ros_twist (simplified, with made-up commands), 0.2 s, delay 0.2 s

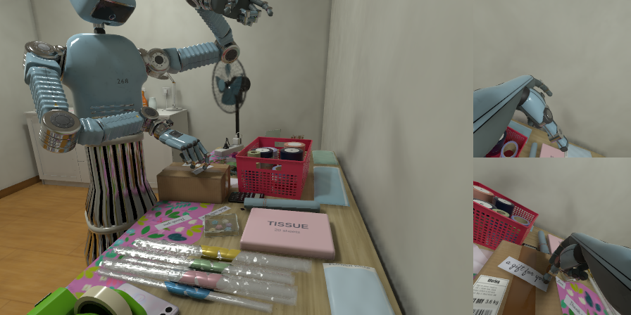R 340 217 133, 0 21 -98, 88 47 10, 13, tips 17 63 127, 16 115 128, 7 70 82, -9 63 71, -21 60 63. L 441 366 628, 77 -40 -50, -44 -90 4, 76, tips 16 -22 127, 17 -155 127, 6 -72 88, -11 -67 86, -21 -65 90. Camera 1232 -193 454, -81 52 -29, 54 84 -1

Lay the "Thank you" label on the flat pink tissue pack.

right_twist: {linear: {x: 0.006, y: -0.008, z: 0.016}, angular: {x: 0.00, y: 0.00, z: 0.00}}
right_gripper: {position: 0.012}
right_thumb: {thumb_x: 0.000, thumb_y: 0.000, thumb_z: 0.000}
right_index: {index_x: 0.000, index_y: 0.000, index_z: 0.000}
right_middle: {middle_x: 0.000, middle_y: 0.000, middle_z: 0.000}
right_ring: {ring_x: 0.000, ring_y: 0.000, ring_z: 0.000}
right_little: {little_x: 0.000, little_y: 0.000, little_z: 0.000}
left_twist: {linear: {x: 0.016, y: 0.004, z: -0.022}, angular: {x: 0.01, y: 0.02, z: -0.02}}
left_gripper: {position: 0.067}
left_thumb: {thumb_x: 0.000, thumb_y: -0.050, thumb_z: 0.004}
left_index: {index_x: 0.000, index_y: 0.040, index_z: 0.000}
left_middle: {middle_x: 0.004, middle_y: 0.003, middle_z: -0.008}
left_ring: {ring_x: 0.004, ring_y: 0.003, ring_z: -0.008}
left_little: {little_x: 0.007, little_y: 0.000, little_z: -0.014}
